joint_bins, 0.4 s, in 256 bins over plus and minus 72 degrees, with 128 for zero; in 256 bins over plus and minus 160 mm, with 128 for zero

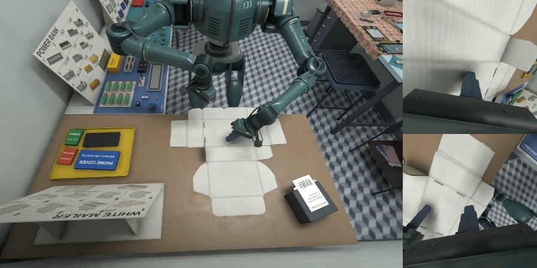R joints 92 39 -97 113 -91 83 -58, 405 -119 110, 1 2 -100, -73 -68 -2, 0. L joints 69 24 -84 75 -84 57 -136, 522 3 17, 1 -55 -83, 1 -83 55, 0. Torso joints 364. Base. Camera 919 -166 726, -51 5 -86, 4 100 4

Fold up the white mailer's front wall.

124 107 121 142 119 124 218 0 129 128 128 129 128 129 129 0 122 128 128 128
